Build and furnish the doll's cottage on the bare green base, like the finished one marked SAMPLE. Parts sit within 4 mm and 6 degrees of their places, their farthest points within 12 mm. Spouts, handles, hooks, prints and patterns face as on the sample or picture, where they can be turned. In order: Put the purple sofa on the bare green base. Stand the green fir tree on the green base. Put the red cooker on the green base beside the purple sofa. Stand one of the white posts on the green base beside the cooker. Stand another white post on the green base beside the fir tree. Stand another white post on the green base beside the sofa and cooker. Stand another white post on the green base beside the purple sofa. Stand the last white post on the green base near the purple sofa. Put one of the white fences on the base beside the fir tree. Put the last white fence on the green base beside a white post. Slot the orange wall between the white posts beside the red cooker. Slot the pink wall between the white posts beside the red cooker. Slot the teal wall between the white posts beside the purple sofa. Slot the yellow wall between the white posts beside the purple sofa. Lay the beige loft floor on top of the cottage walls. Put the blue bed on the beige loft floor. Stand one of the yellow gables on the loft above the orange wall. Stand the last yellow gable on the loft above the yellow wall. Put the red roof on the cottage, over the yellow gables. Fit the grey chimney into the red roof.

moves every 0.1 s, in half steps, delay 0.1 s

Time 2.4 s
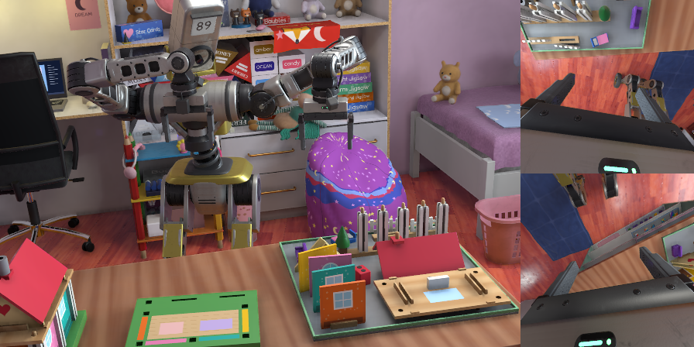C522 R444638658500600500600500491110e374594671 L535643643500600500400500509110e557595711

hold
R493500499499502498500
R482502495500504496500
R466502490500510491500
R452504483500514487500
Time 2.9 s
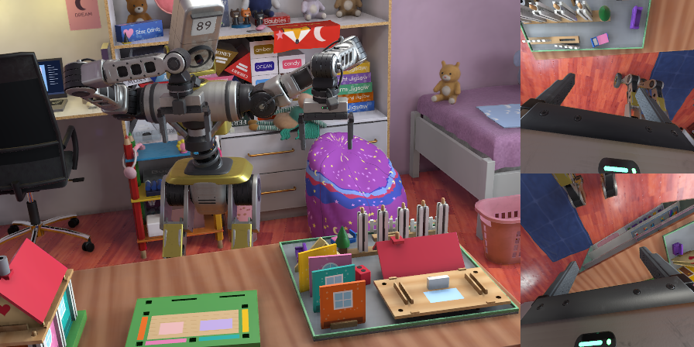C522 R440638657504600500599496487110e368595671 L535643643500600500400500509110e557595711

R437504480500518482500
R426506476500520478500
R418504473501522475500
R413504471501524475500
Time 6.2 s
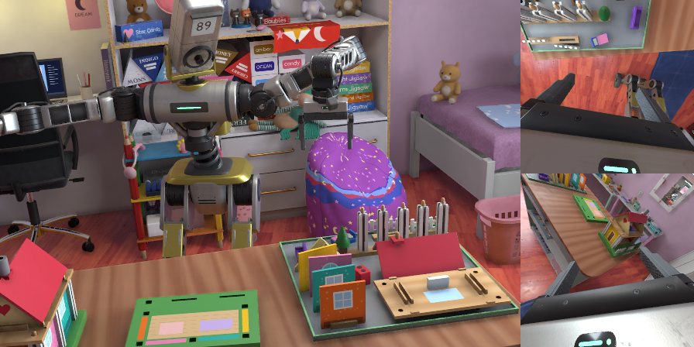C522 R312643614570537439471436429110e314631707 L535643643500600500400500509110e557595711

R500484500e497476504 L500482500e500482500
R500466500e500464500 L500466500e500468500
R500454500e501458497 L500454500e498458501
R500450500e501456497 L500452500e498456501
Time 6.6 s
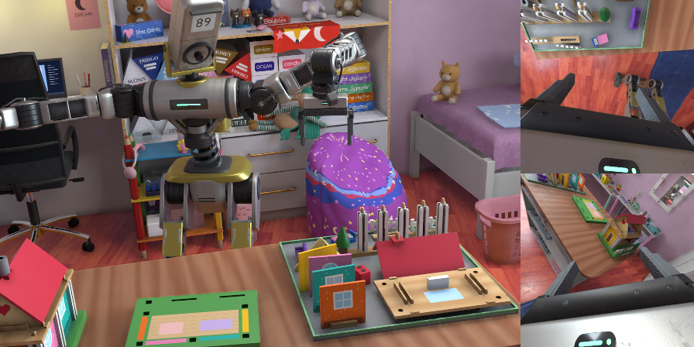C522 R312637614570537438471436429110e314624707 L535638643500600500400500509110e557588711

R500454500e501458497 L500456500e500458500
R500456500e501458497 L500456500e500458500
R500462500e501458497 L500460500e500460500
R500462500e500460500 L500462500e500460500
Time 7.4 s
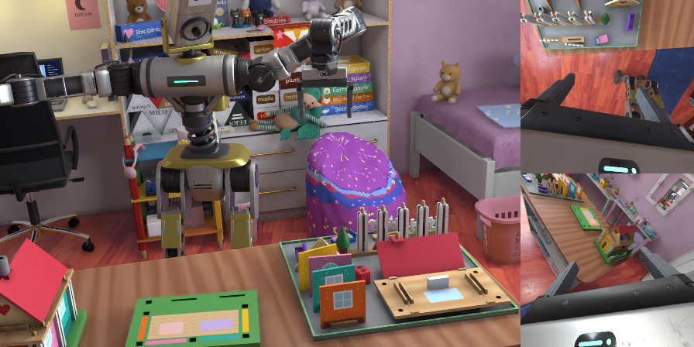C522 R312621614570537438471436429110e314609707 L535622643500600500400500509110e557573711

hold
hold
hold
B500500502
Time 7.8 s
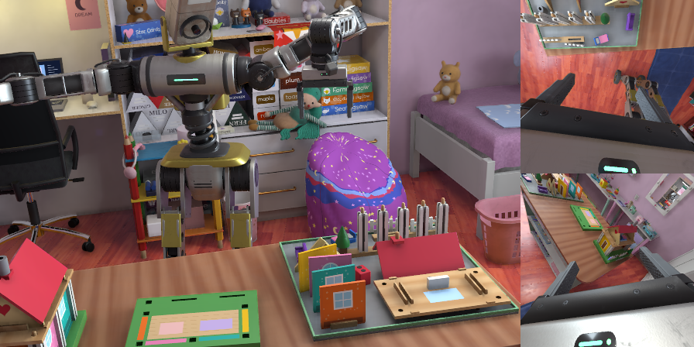C522 R312621614569537438471436429110e313608708 L535622643500600500400500509110e557573711

B500500510
B500500522
L503500501 B500500535
R504500498 B500500547
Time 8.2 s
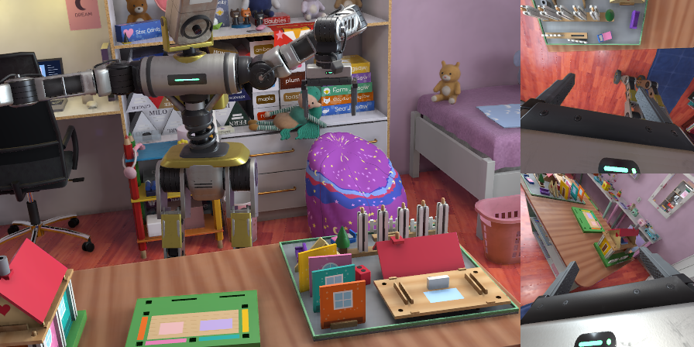C522 R320621606573537443475436427110e316608700 L541622649500600500400500503110e559573719

R504500498 L501500502 B500500558
L501500502 B500500566
R502498499 B500500571
B500500574
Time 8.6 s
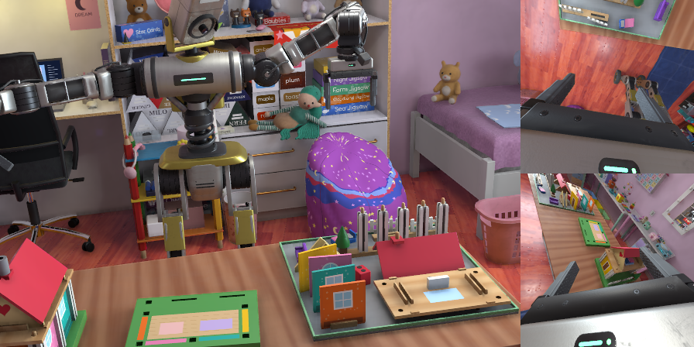C522 R345621588582537456488436424110e323608683 L555622667500600500401500487110e562574736

B500500575
R500500500 B500500574
B500500570
B500500563
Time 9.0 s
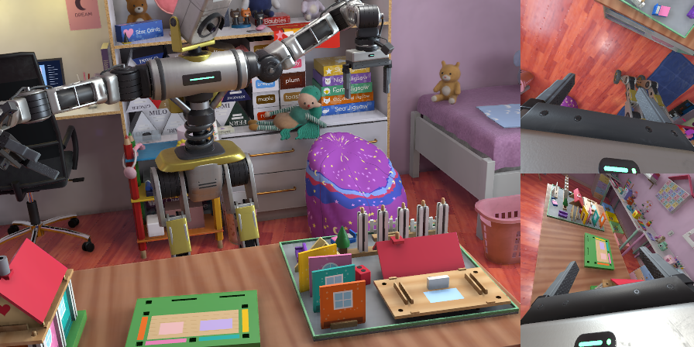C522 R387621570590537477507436424110e344608653 L571622699500600500407500462110e559574770

B500500555
B500500545
R497500499 B500500533
R496500500 L499500498 B500500520
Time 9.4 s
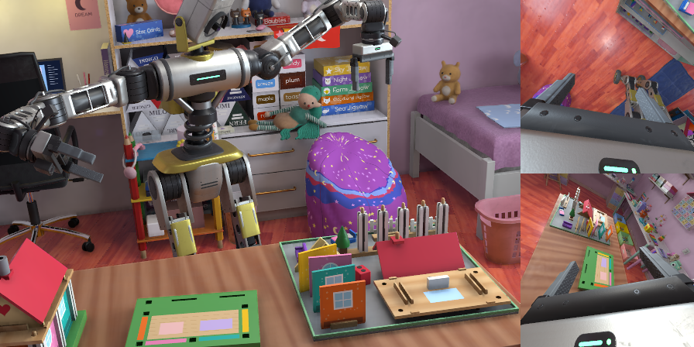C522 R412621564592537490518436425110e358608641 L576622718500600500414500450110e554574787

B501500509
R496500500 L499498498 B504500508
B511500517
R504502498 B518501531
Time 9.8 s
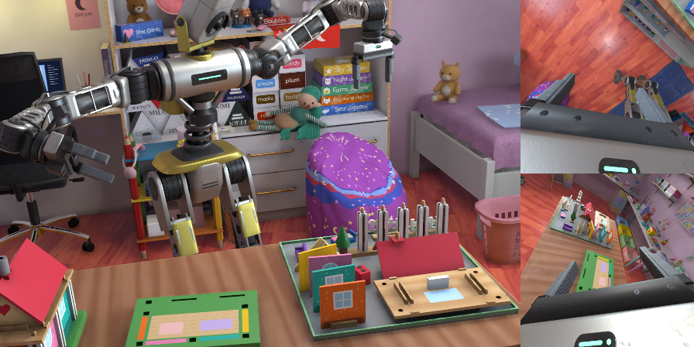C522 R418621561593537494520436426110e362608636 L577621721500600500416500446110e553573789

B525501544
R506500499 L503502501 B531501555
B536502563
B539503569
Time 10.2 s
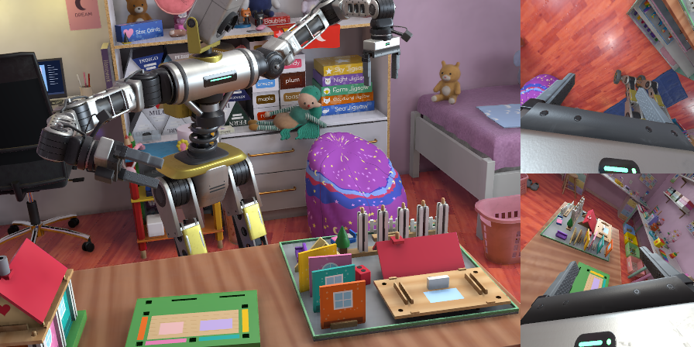C522 R455621550593537508532436430110e388608615 L586621733500600500425500434110e552574796

R504500500 L503502501 B542503573
B543503576
B543503576
B542503574
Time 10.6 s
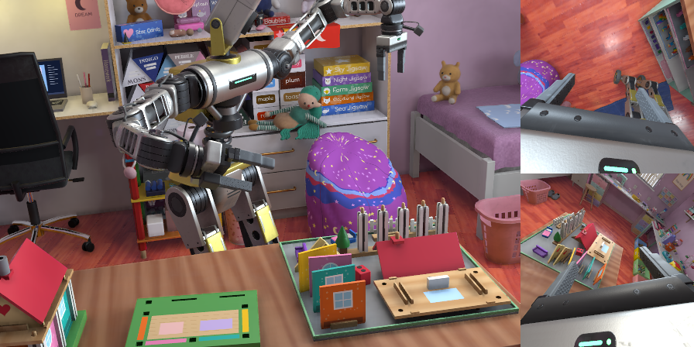C522 R511621544588537529547436439110e430608592 L596622752500600500442500419110e548574805

B539502569
B535502562
R496500500500500500500 B531502554
B526501545
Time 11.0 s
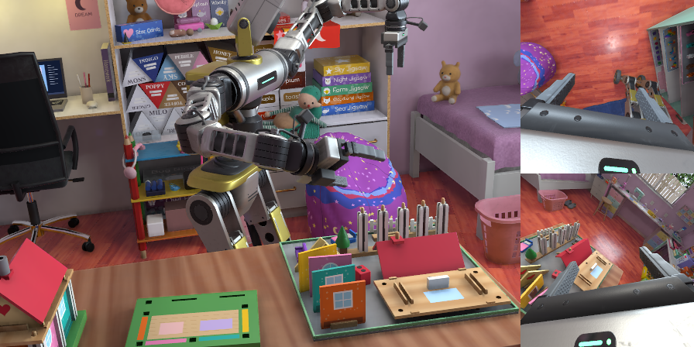C522 R557621549581537546558436449110e469608580 L601622769500600500459500409110e544574813

B519501533
L499498498 B511500520
R495498498 B504500508
L498498496
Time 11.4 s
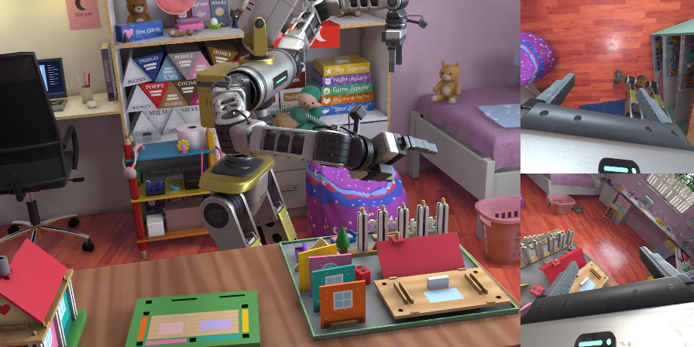C522 R573621553577537552561436454110e483608578 L602622776500600500465500406110e542573815

R496498497
hold
hold
hold
hold
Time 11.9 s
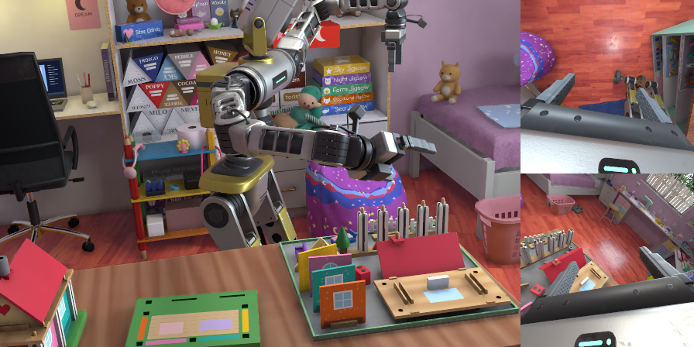C522 R572621552578537551561436453110e482608578 L602622775500600500465500406110e542573814

R490512512495498504500
R480528523491496509460
R466542535485496514460
R457552545480494519460
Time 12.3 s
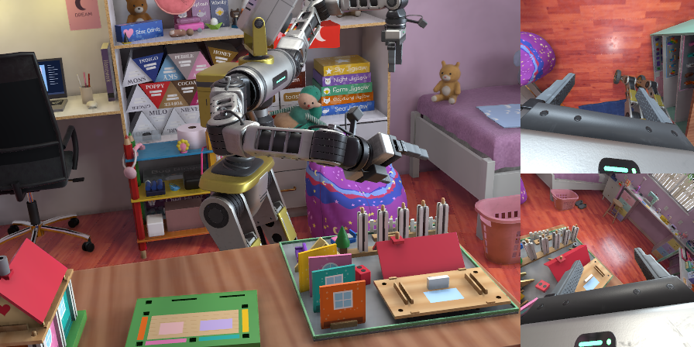C522 R568627557574545550566437459070e475609577 L602622775500600500465500406110e542573814

R449562556477492522460
R447568559475492526469
R445570560476492527500
R443570561476492527500
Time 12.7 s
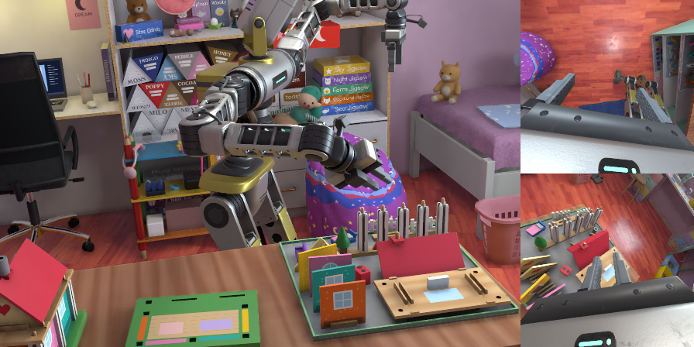C522 R557641569561566543579444474022e460609579 L602622775500600500465500406110e542573814

R443570561475490526500
R442568559475490526500
R442568559476492527500
R442566559476492527500
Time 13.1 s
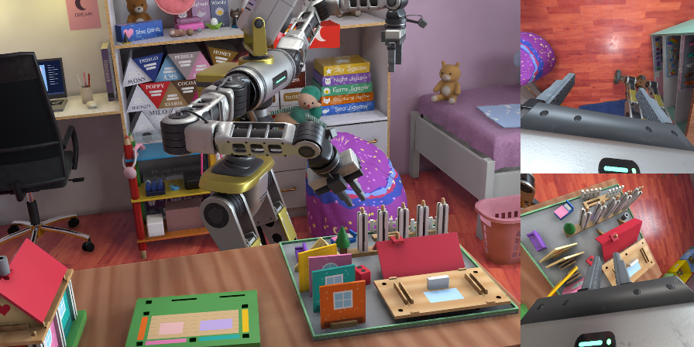C522 R545656582544584532590458488022e450608581 L602622775500600500465500406110e542573814

R442566559476490527500
R441566558476490529500
R441566558476492529500
R443566557476492527500
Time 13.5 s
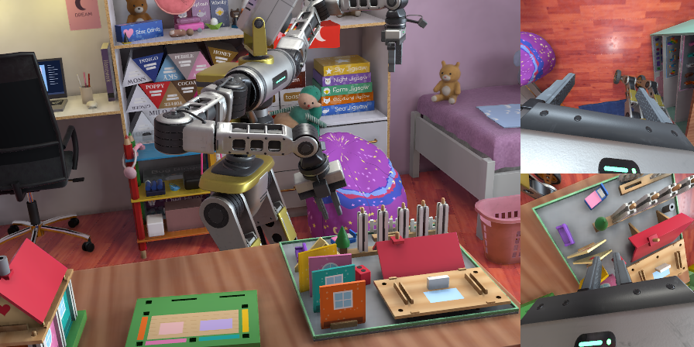C522 R532671595523596518597477501022e448608582 L602622775500600500465500406110e542573814

R445562556477492527500
R448560552479494526500
R456562542484494521500
R469562528487496515500
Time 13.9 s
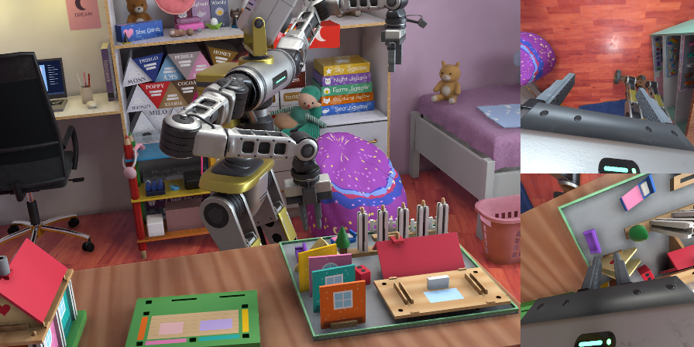C522 R521684606504600503600496508022e453611580 L602622775500600500465500406110e542573814

R484550517493498508500
R493536508
R498522501
R500510500
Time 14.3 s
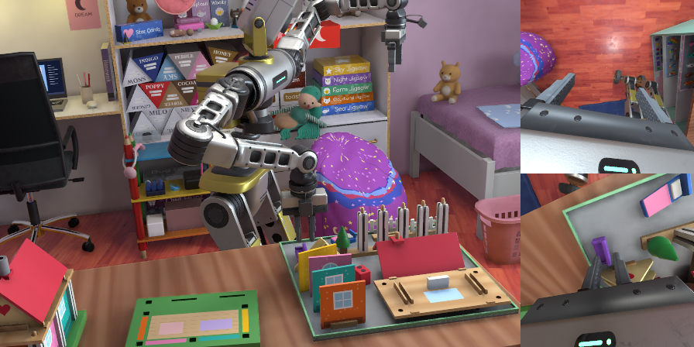C522 R518693608500600500600500509022e457613579 L602622775500600500465500406110e542573814

hold
hold
R500506500501500502500
R499514498
R497522499
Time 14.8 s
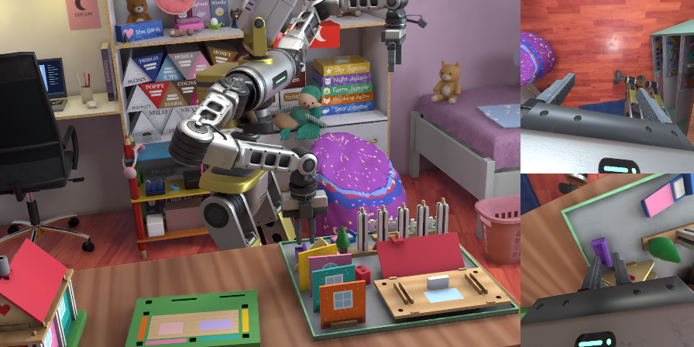C522 R518694608500600500600500509022e458614579 L602622775500600500465500406110e542573814

R498528501
R500524500
R502516499
hold
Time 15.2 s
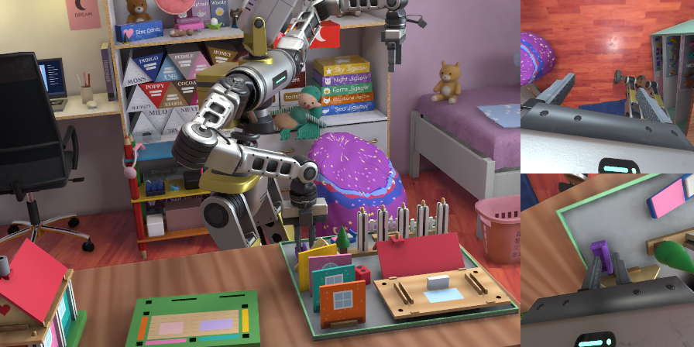C522 R518699608500600500600500509022e459615579 L602622775500600500465500406110e542573814

hold
R500500500500498500478
hold
hold
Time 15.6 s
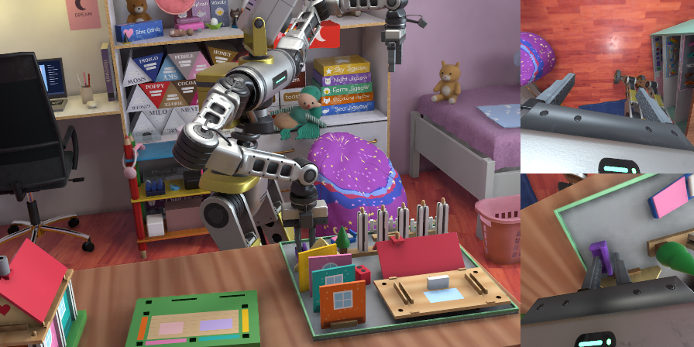C522 R518700608500600500600500510008e459615579 L602622775500600500465500406110e542573814

hold
hold
hold
R500484500
R499464498500502500500
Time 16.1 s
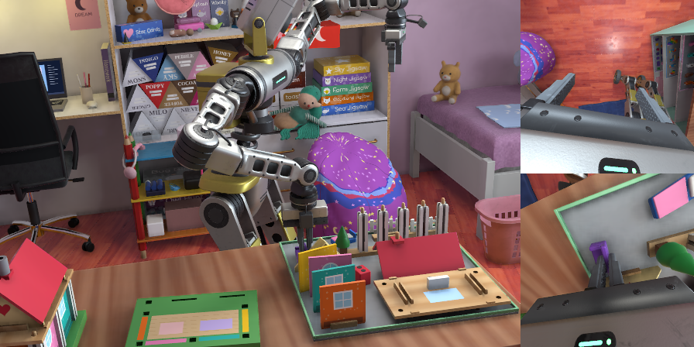C522 R518700608500600500600500510008e459615579 L602622775500600500465500406110e542573814

R494446492500506500500
R486440480500512500500
R477450462500522500500
R467466447500532500500
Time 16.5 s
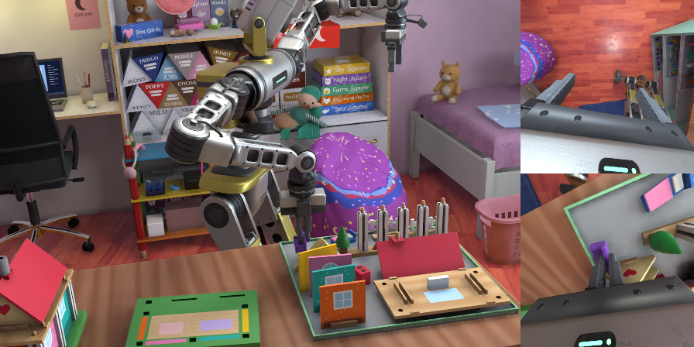C522 R516688605500600500600500503008e451610581 L602622775500600500465500406110e542573814

R460484437500536500500e440482523 Le500500500
R457496434500538500500e445488524
R458500436500538500500e451490524
R458502436501538502500
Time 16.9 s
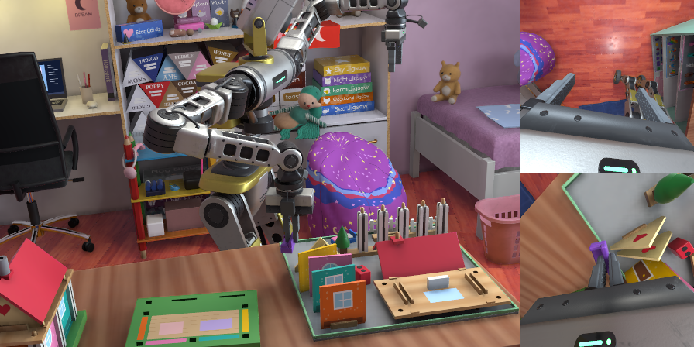C522 R507685592500600500597500476008e438606586 L602622775500600500465500406110e542573814

R460502435500538500500
R459500433498538501500
R457500434498538501500
R458500436498538501500
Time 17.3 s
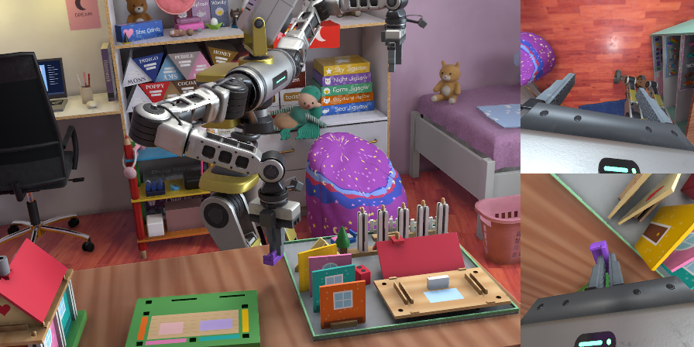C522 R498685577500600500586500449008e432604590 L602622775500600500465500406110e542573814

R460500435498538501500
R460500435500538500500e486504509
R459502433500538500500
R460502435500538500500
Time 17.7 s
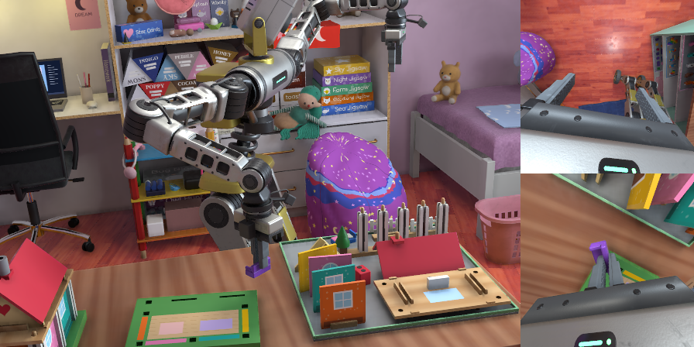C522 R490685565500600500570501429008e429604592 L602621775500600500465500406110e542573814

R458502436498538501500
R458500436498538501500
R458500436500538500500
R460500435500538500500
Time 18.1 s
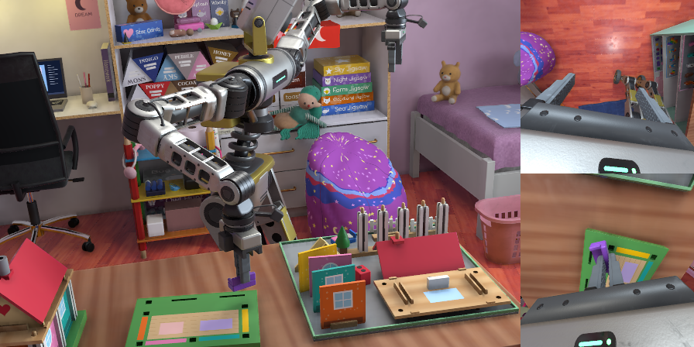C522 R480686549500600500543500410008e429604592 L602622775500600500465500406110e542573815

R460500437498536501500e510508493
R462502441498534501500e514512489
R466510448500532500500e516514488
R473520458500526500500e523508484
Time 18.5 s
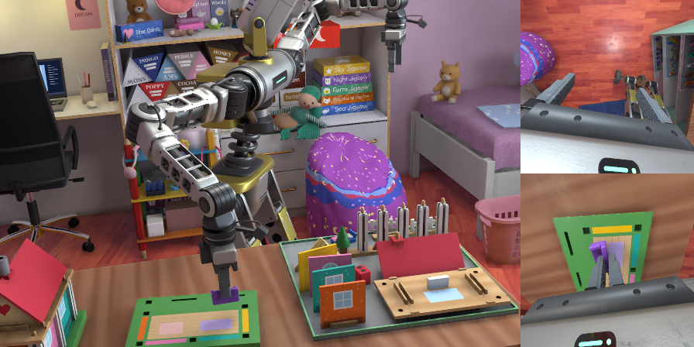C522 R471686536500600500518500402008e432606589 L602622775500600500465500406110e542573814

R484528472498516501500e519504489
R492530488498506501500
R498522496
R500510500500500500500
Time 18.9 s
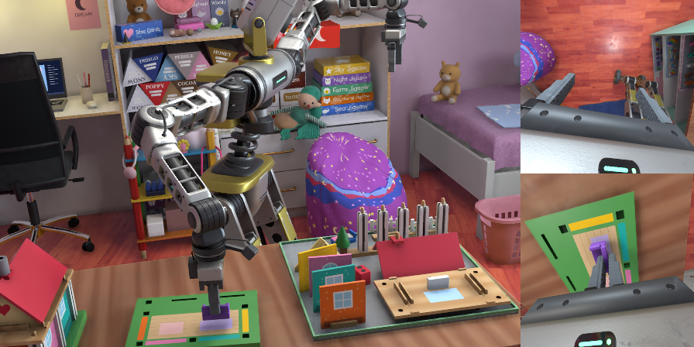C522 R468692531499600500507500400008e436607587 L602622775500600500465500406110e542573814

R500502500
hold
hold
R499508503500502500500
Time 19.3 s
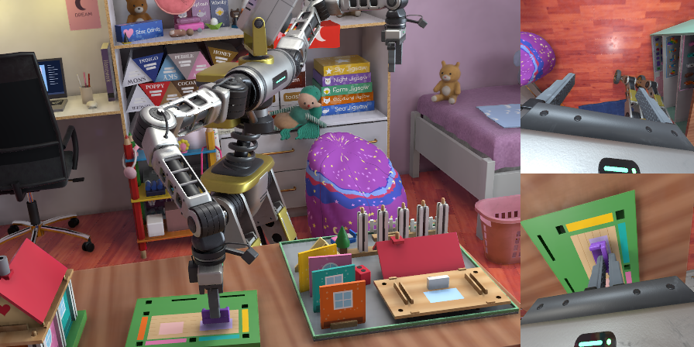C522 R468693531499600500507500400008e436607587 L602622775500600500465500406110e542573814

R497516504
R498518501
R500514500
hold
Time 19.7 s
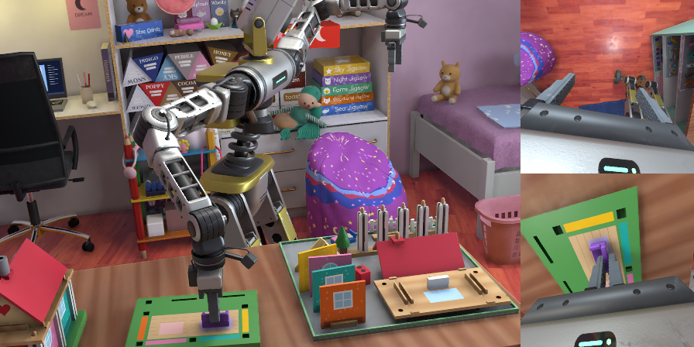C522 R468696531500600500506500400008e437607587 L602622775500600500465500406110e542573814

R500504500
R500504500502500499500
hold
hold
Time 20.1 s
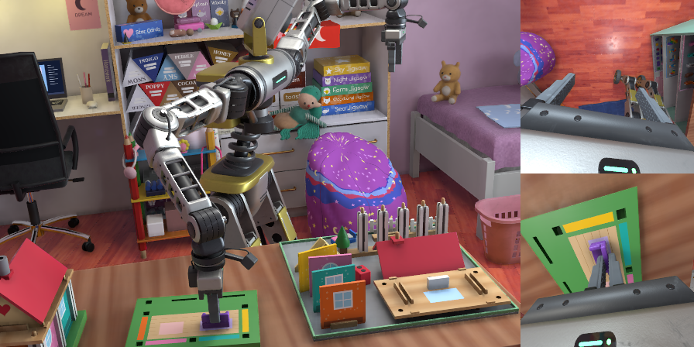C522 R468696531500600500506500400008e437607587 L602622775500600500465500406110e542573814

R500500500
hold
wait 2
R500502500500500500515
hold
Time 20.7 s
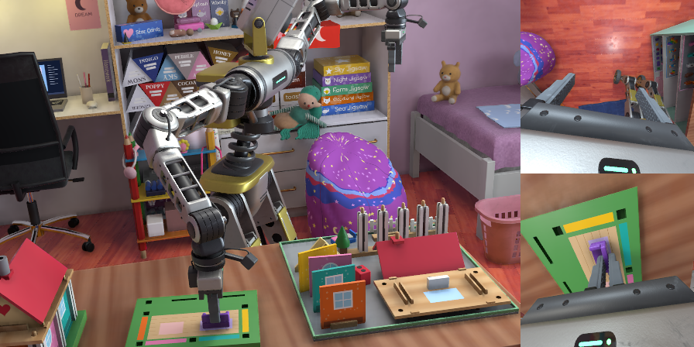C522 R468696531500600501506501400012e437607587 L602622775500600500465500406110e542573814

R500498500
R498484501
R499468503500500500527
R511452513
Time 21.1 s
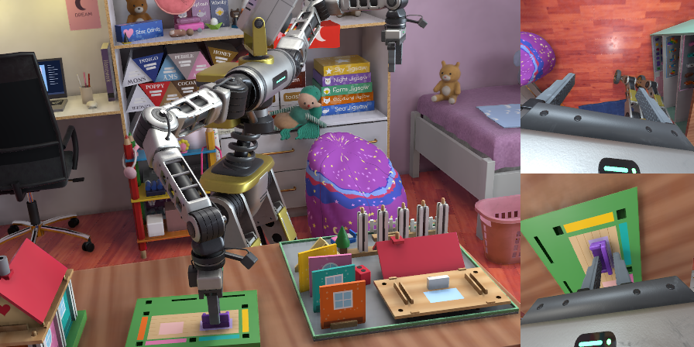C522 R468694531500600501506501400023e436607587 L602622775500600500465500406110e542573814

R523438524
R544446545500498500500
R564466567
R573480578500498500500e490496507
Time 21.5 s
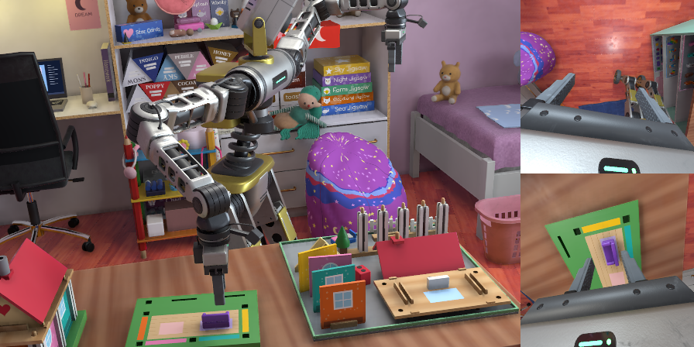C522 R475682538500600500507500400050e431604591 L602622775500600500465500406110e542573814

R574484580500496500500e498504501
R573484578
R575482577502496499500
R574482580
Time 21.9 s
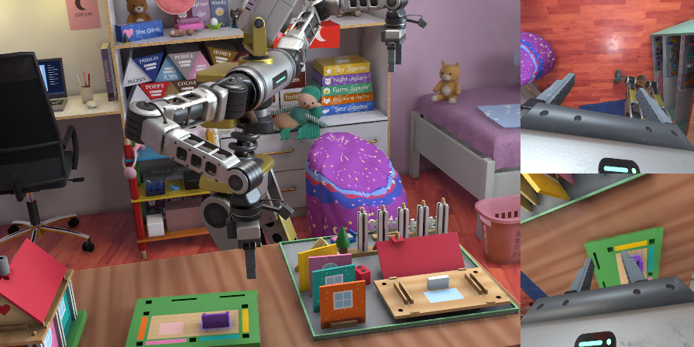C522 R491678555500600500509500400050e432604590 L602622775500600500465500406110e542573814

R574484580500498500500
R574486580500498500500
R574488580502496499500
R574492580
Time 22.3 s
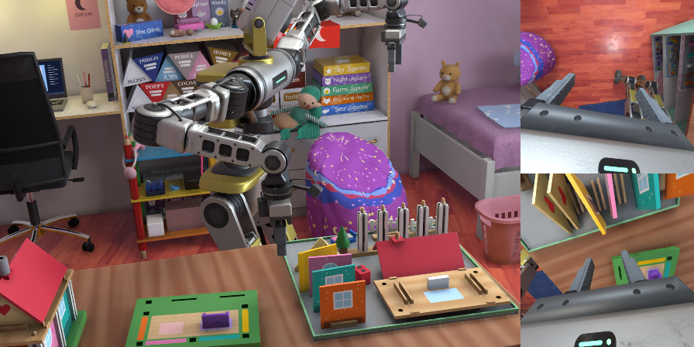C522 R507675573500600500511500401050e439606585 L602622775500600500465500406110e542573814

R574496580500498500500
R576498579500496500500
R576498579
R573498578502498499500
